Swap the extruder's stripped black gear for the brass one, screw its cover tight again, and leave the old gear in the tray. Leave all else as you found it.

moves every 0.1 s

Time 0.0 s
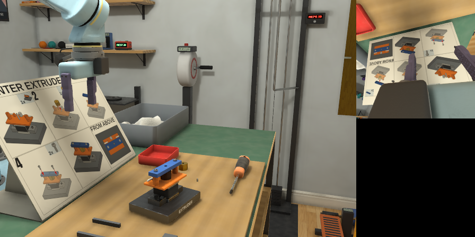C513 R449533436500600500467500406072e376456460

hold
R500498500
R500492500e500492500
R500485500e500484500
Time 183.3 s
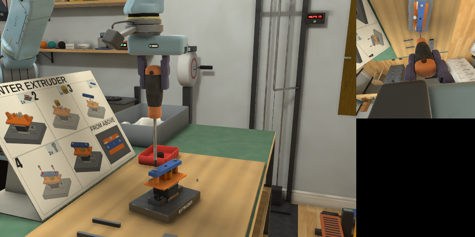C513 R485521409502600504596499473031e419460457

R501507500500503500500
R501505502500520500500
R503504504500539500500
R504503505500547501500
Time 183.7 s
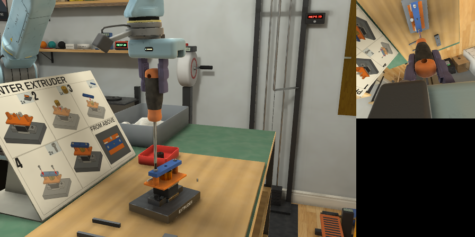C513 R485522410503600503584499445031e420459458

R505503504500549501500
R505503504500549501500
R506503503500550501500
R507503503500551501500
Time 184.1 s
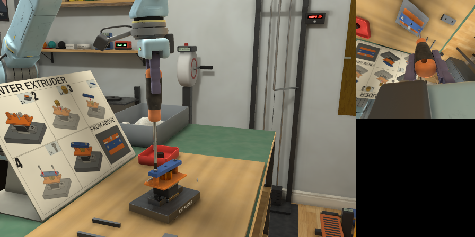C513 R487522411504600499514499401031e423458463

R507503501501552501500
R507503500501553500500
R507503499501553500500
R507503497501553500500
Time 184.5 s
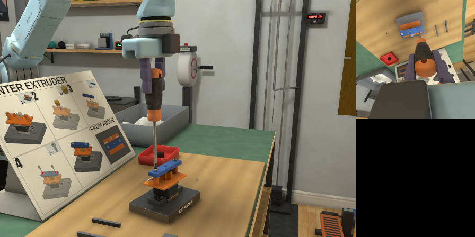C513 R490522411503600496438498421031e429459468

R506503496501553500500
R505504494501555500500
R503504493501556500500
R502504493501555500500
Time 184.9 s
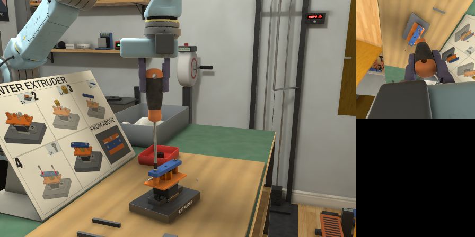C513 R492522408499600495401498483031e435465469

R500504493501556499500
R499504493501558500500
R497504494501558500500
R496504495500558500500
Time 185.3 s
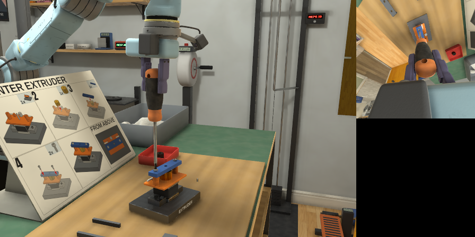C513 R490522405496600497431499573031e440470468

R494504496500558500500
R494504497500559500500
R493504499500558500500
R493504501500556500500
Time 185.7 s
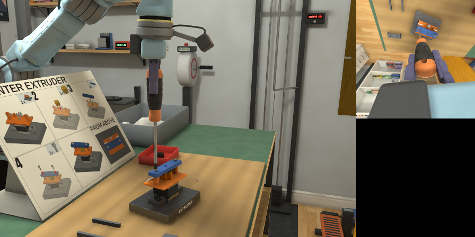C513 R487522404496600501513500599031e442473469

R494503502500550500500
R497499501500528500500
R501496500500502500500
R504495499500473500500
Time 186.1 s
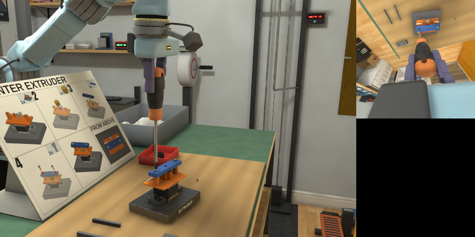C513 R487521404497600502538500593031e443472471

R506497499500453500500
R507499500500445500500
R507500501500445500500
R507499502500443500500
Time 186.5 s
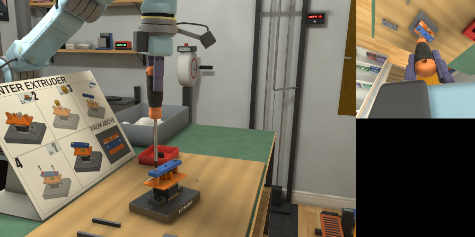C513 R490520404496600499457499590031e440472468

R506499504500443500500
R505499505500442499500
R504499507500442499500
R503500508500443500500
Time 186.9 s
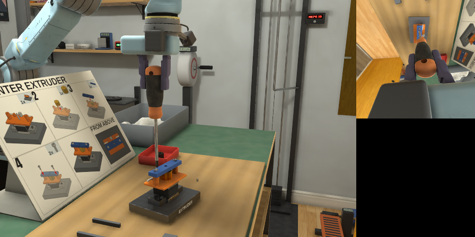C513 R492520407499600496403500523031e437468468

R501500508499443500500
R499499507499445500500
R497499507500445500500
R496499506500445500500
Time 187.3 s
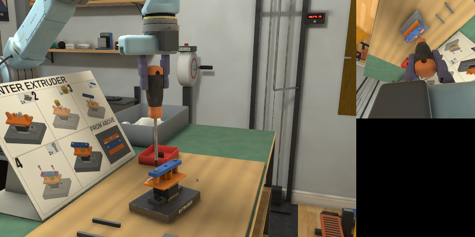C513 R491520410502600496419499442031e432462468

R495500505500446500500
R494499504500448500500
R493500503500448500500
R493499502500447499500
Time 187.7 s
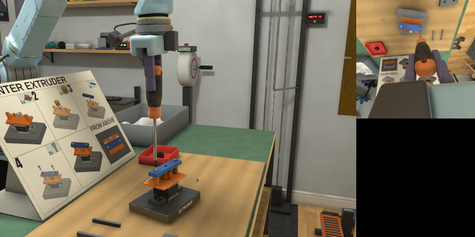C513 R488520412504600499487499401031e426458466

R493499500500449499500
R493500499500450500500
R494500498500451500500
R494500496500451499500
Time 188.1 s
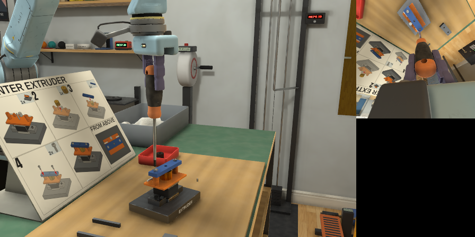C513 R486520411503600502560500420031e421458462

R495500495500452499500
R496500495500452500500
R497500495500460500500
R498499497500478500500
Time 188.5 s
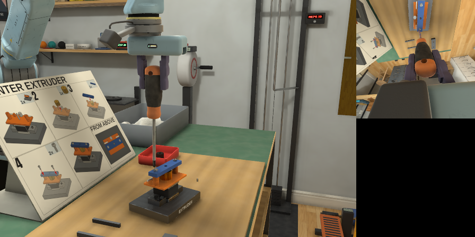C513 R484521409501600504595500467031e419460457

R499499499500493499500
hold
R500500500
R501500500
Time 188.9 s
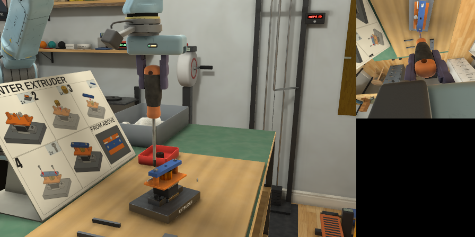C513 R484520409502600504596499474031e419460457

R502500500
R502502499
R501506499
R501508501500508500500
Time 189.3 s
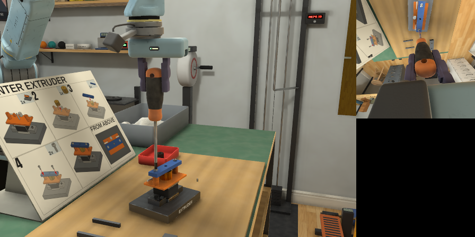C513 R485522409502600504596499472031e419461456

R502504503500527500500
R503503504500542501500
R505503505500547501500
R505503505500549500500
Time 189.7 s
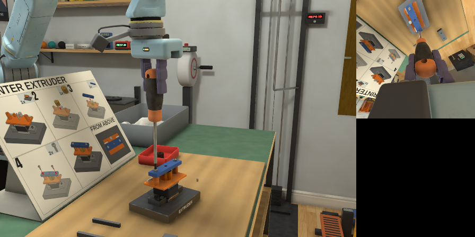C513 R486522411504600502561499420031e421459460

R505503504500549500500
R506503503501550501500
R507503502501551501500
R508503501501552501500
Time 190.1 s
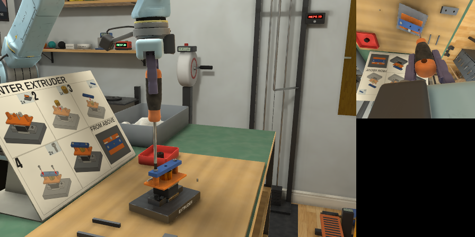C513 R488522411504600498489498401031e425458465

R508503500501554500500
R507503498501554500500
R507504497501553500500
R506504495501555500500
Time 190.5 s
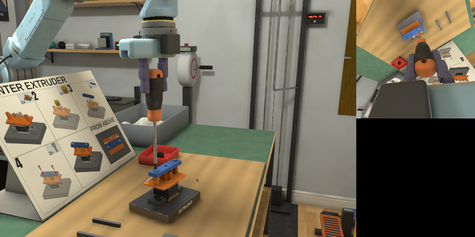C513 R491522410501600495420498440031e431461468

R505504495501555500500
R503504494501556499500
R501504493501556499500
R500504493501556499500
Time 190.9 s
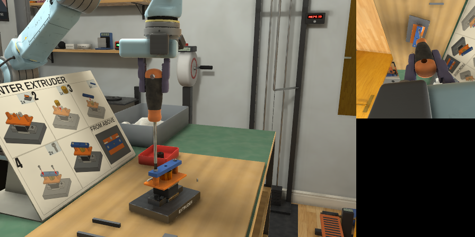C513 R491522407498600496402499521031e437466469

R499504493501558500500
R497504494501559500500
R495504495500559499500
R494504497500558500500
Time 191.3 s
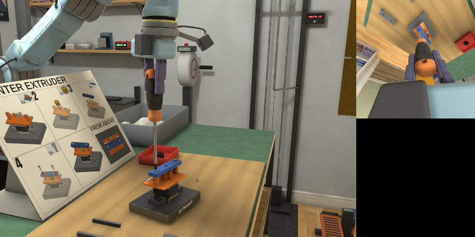C513 R489522404496600498454500589031e440471469

R494504498500559500500
R493505499501559500500
R493505501500558500500
R495502502500544501500
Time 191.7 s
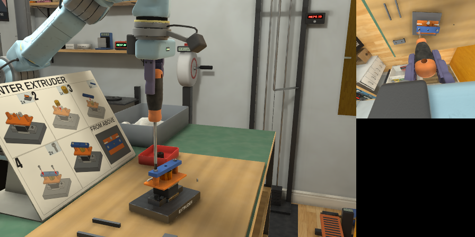C513 R486522404497600502538500593031e442472470

R499498501500520501500
R501495500500493500500
R504495499500465499500
R506498499500449499500
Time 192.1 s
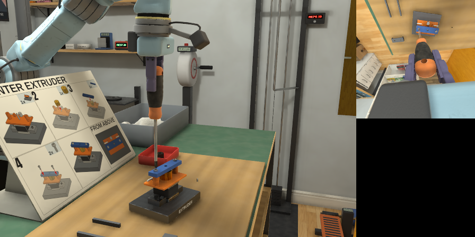C513 R487520404496600501523500597031e442472470

R508500500500446500500
R507500501500445500500
R507499503500444500500
R506499504500443500500
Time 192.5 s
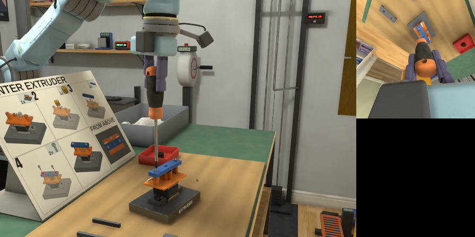C513 R491521405496600498432499574031e440471468

R505499506500443500500
R503500507500443500500
R502500507500444499500
R500499507500445499500
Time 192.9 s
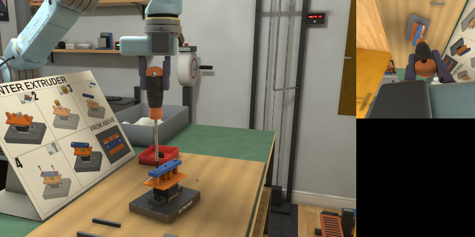C513 R492521408499600496400499506031e436466468

R498499508499444500500
R497499508499445500500
R496499506500446500500
R495499504500447500500
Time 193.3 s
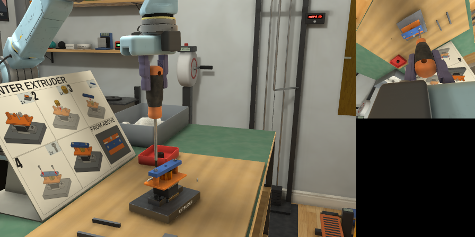C513 R490520411502600497437499422031e431461468

R494500504500447500500
R493500503500448499500
R493499501500449499500
R492499499500449500500
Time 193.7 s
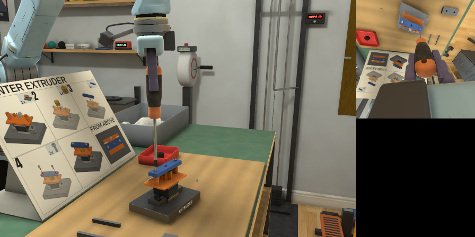C513 R488520412504600500512499401031e424458465

R493500498500449500500
R494500497500450499500
R495500496500452499500
R495500495500452500500
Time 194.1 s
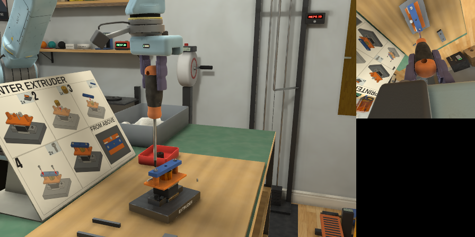C513 R485521410503600503577499437031e420458460

R496500495500452500500
R497499496500465499500
R499499498500485499500
hold
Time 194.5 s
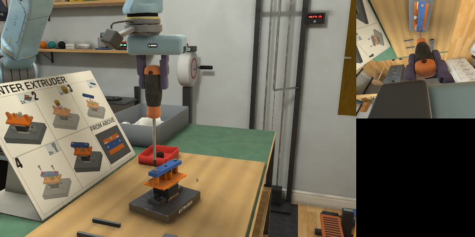C513 R484520409502600504596499473031e419460457

hold
hold
R501501499
R502502499
R502505499
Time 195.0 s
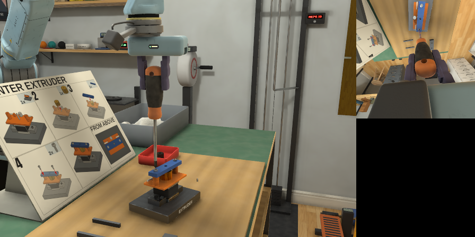C513 R485521409502600504596499473031e419460456

R501507500500503501500
R501505502500520501500
R502503504500539500500
R503503505500547500500
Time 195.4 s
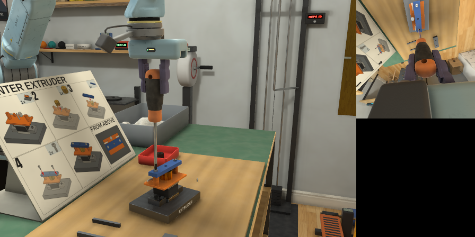C513 R485522410503600503584499446031e420460458

R505503504500549501500
R506503504500549501500
R506503503500550500500
R506504502500550500500
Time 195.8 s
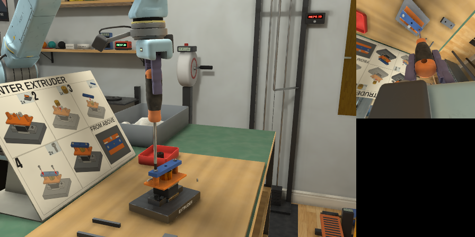C513 R487522411504600500524499403031e423458463

R507504501501552501500
R508504500501553501500
R507504499501553500500
R507504497501553500500
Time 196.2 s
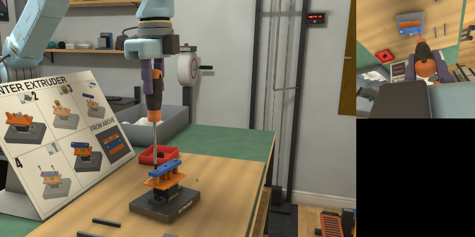C513 R489522411503600497456498410031e429459467

R506504496501555500500
R505504495501555500500
R503504493501556499500
R502504492501557500500
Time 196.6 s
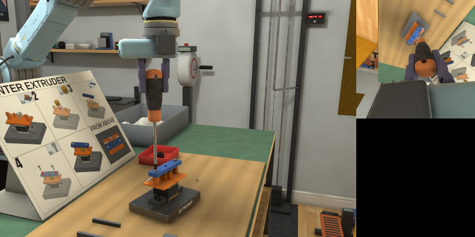C513 R491522408500600495402499482031e435464469

R501504493501557500500
R499504493500558500500
R497504493500560499500
R495504494500559499500
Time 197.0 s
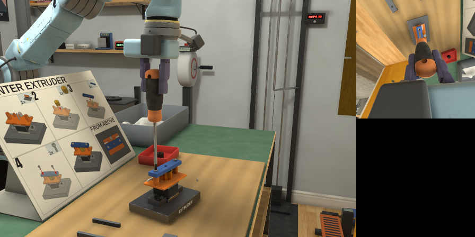C513 R491522405496600497423499564031e439470468

R494504496500559500500
R494505497500559500500
R493505498500559500500
R493505500500559500500
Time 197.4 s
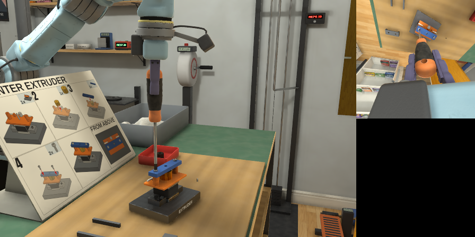C513 R488522404496600501501499600031e442472469

R494503501500551501500
R497499501500527501500
R500496500500499500500
R503495499500470500500
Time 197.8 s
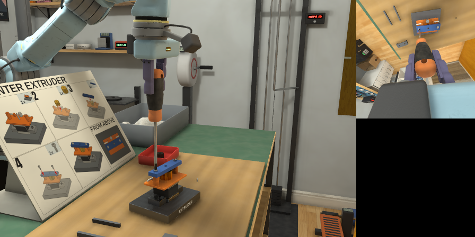C513 R486521404497600502542500591031e443472471

R506497499500451500500
R508500500500444500500
R507500501500444500500
R507499502500442499500
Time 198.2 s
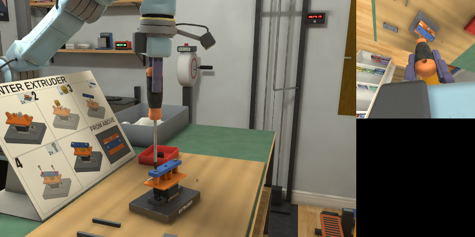C513 R489521404496600499463499593031e440472468

R507499504500442499500
R505499506500442500500
R504500507500443500500
R502500508500443500500
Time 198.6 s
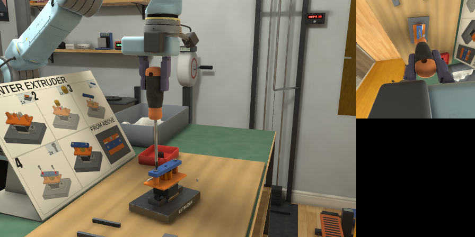C513 R492521407498600497405499530031e437468468

R500499508499444500500
R499499508499445499500
R497499507500446500500
R496499505500446500500
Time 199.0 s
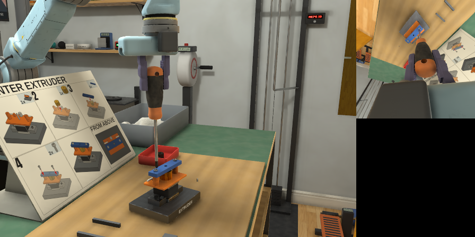C513 R491521410501600496415499448031e432462468

R495500505500446500500
R494500504500446500500
R493499503500447500500
R493499501500448499500
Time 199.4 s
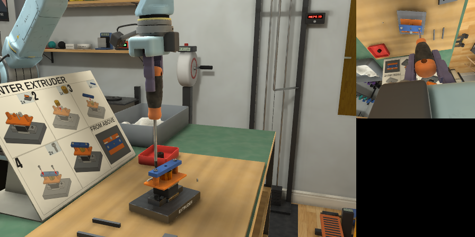C513 R489521412503600498471499404031e426458466

R492500500500449499500
R493500498500450500500
R494499497500450500500
R494499496500451499500
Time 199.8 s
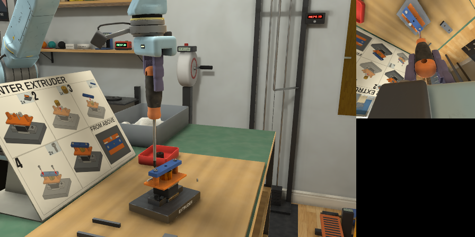C513 R486521411503600502555500417031e421458461

R495500495500452499500
R496500495500452500500
R498500496500463500500
R498500498500482500500
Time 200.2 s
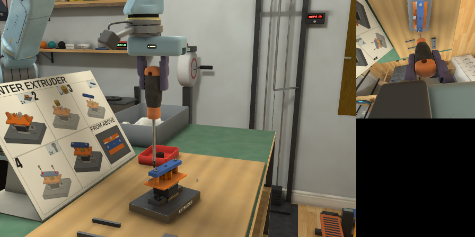C513 R484521409502600504595500470031e419460457

hold
hold
hold
R502500499
R503501499
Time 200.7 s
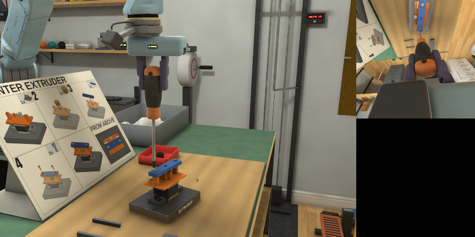C513 R484521409501600504596500473031e419460457

R502504499
R501507500500503500500
R501505502500520500500
R502504504500539500500
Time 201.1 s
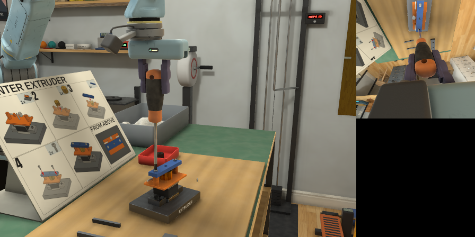C513 R485522409502600504592499461031e420460457

R504503505500548500500
R505503505500548501500
R506503504500549501500
R506503504500551500500
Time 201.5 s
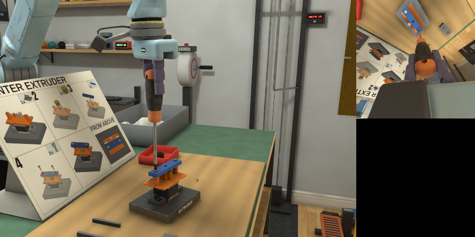C513 R486522411504600501543499410031e422458462

R506503503500548500500
R506503502501540501500
R506503501501536501500
R505503500501535500500
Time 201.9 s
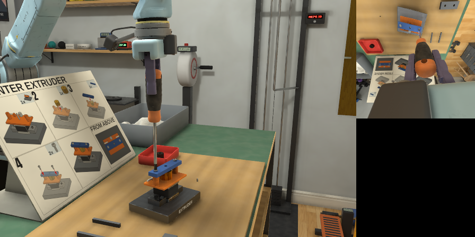C513 R489522411504600497480498402031e426458466

R505503500501535500500
R505503499501535500500
R505504498501535500500
R504504497501535499500
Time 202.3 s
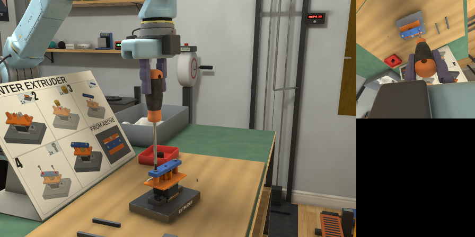C513 R490522411502600495433498426031e431460468

R504504497501535499500
R504504497501535499500
R503504497501530499500
R503504498501522499500
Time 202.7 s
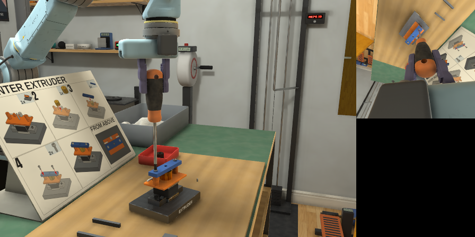C513 R491522409500600495406498466031e434463469

R502504498501515499500
R502504498501513499500
R501504498501513499500
R502504499501514499500
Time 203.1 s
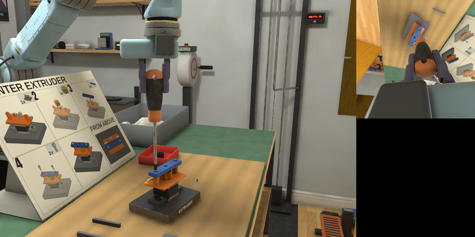C513 R492522408499600495402498482031e436465469

R502504499500514499500
R501504499500513499500
R501504498501513499500
R500500500500500500500
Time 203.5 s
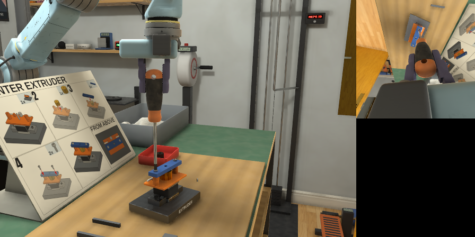C513 R492522408498600496400498501031e437466469

hold
R500500500
hold
hold
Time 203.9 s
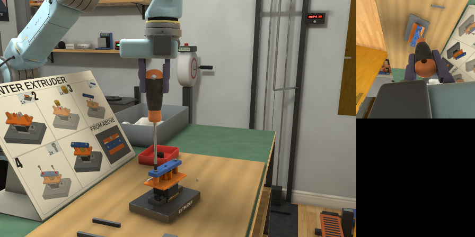C513 R492522408498600496400498498031e436466469

R500492500
R500482500
R500473502500498500500
R501470503499494501500
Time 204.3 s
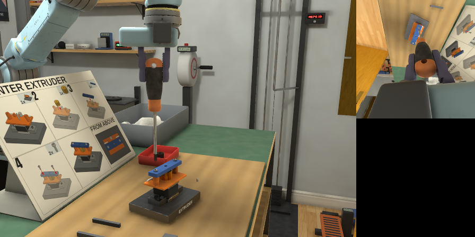C513 R492515408498600495400498496031e436465469

R506476509498485503500
R510486515498476504500
R512498518497471505500
R511507519496468505500
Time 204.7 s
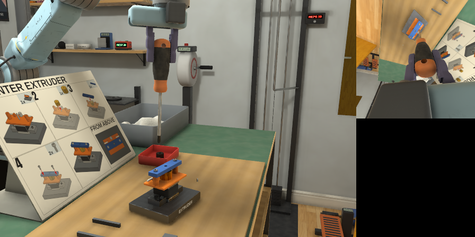C513 R495509413495599491407492465031e437464472

R514516523496462506500
R516520524495458508500
R518522526495457509500
R518523528496455509500
